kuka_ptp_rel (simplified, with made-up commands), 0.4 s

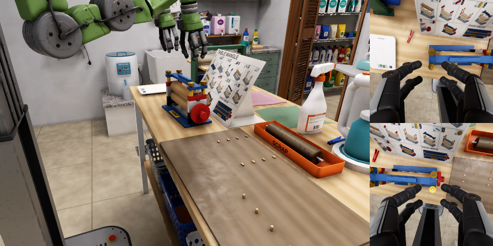R joints -24 5 89 21 49 -134 156, 549 13 296, 15 7 -99, 13 -99 -5, 38, tips 19 -27 147, 18 27 146, -18 27 147, -18 -27 147. L joints 8 -11 97 34 125 142 -152, 540 264 295, 16 1 -99, 3 -100 -1, 39, tips 18 28 147, 18 -27 147, -18 -27 147, -18 27 147. Torso joints 841. Base. Camera 147 -877 443, 34 85 -40, 93 -38 -1

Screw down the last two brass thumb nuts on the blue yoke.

R: PTP_REL {A1 -0.02, A2 -0.35, A3 0.14, A4 0.90, A5 0.18, A6 -0.34, A7 0.19}
R: GRIP(39.3)
L: PTP_REL {A1 -0.07, A2 0.25, A3 -1.17, A4 2.22, A5 -1.49, A6 1.73, A7 -1.32}
L: GRIP(39.7)
